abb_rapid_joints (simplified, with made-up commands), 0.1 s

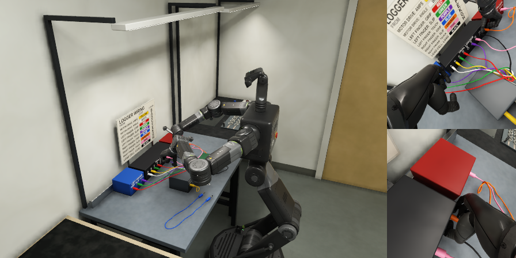R joints 83 8 -115 52 79 -71 150, 611 -112 850, 25 33 -91, -2 -94 -34, 12, tips 17 29 106, 17 66 107, 6 45 69, -10 41 62, -22 40 56. L joints 69 67 -73 120 60 -60 37, 445 244 998, 0 0 -100, -94 35 0, 17, tips 16 -25 106, 17 -69 107, 6 -44 75, -10 -40 66, -22 -39 60. Torso joints 356. Base. Camera -269 1595 1947, 35 -83 -43, -92 -38 -1
T_ROB_R: MoveAbsJ [83.0,8.2,-115.2,52.4,78.9,-70.7,149.6], v10, fine, tool0;
T_ROB_R: g_MoveTo 11.6;
T_ROB_R: Set_thumb [17.0,28.7,105.9];
T_ROB_R: Set_index [17.4,65.8,107.5];
T_ROB_R: Set_middle [6.2,44.8,69.3];
T_ROB_R: Set_ring [-9.8,41.1,61.6];
T_ROB_R: Set_little [-21.7,39.5,56.2];
T_ROB_L: MoveAbsJ [68.8,67.4,-73.0,120.4,60.2,-60.4,36.7], v10, fine, tool0;
T_ROB_L: g_MoveTo 16.9;
T_ROB_L: Set_thumb [16.5,-24.5,106.2];
T_ROB_L: Set_index [17.0,-69.0,107.5];
T_ROB_L: Set_middle [6.0,-43.9,74.6];
T_ROB_L: Set_ring [-9.7,-40.5,66.4];
T_ROB_L: Set_little [-21.5,-39.2,60.0];
Set_torso [356.1];
Set_base [0.0,0.0,0.0];

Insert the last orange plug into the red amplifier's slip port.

T_ROB_R: MoveAbsJ [83.8,8.7,-115.0,53.8,78.9,-71.4,150.1], v60, fine, tool0;
T_ROB_R: g_MoveTo 11.0;
T_ROB_R: Set_thumb [17.1,28.8,105.9];
T_ROB_R: Set_index [17.2,65.9,107.4];
T_ROB_R: Set_middle [6.1,43.6,72.8];
T_ROB_R: Set_ring [-9.8,41.1,63.6];
T_ROB_R: Set_little [-21.7,39.5,58.2];
T_ROB_L: g_MoveTo 16.6;
T_ROB_L: Set_thumb [16.9,-25.3,105.8];
T_ROB_L: Set_index [17.1,-68.3,107.5];
T_ROB_L: Set_middle [6.0,-43.4,74.4];
T_ROB_L: Set_ring [-9.8,-40.1,66.1];
T_ROB_L: Set_little [-21.2,-39.2,60.3];
Set_base [0.1,0.0,0.0];
